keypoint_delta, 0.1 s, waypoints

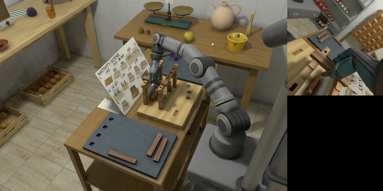R 22 847 1059, 4 100 5, -46 6 -88, 21, tips 13 20 105, 18 53 107, 4 54 105. Base. Camera 1052, -3 67 74, 100 5 0

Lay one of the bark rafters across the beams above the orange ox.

R500500498493501491507500517t501506499i500494498m500500500 B500501500
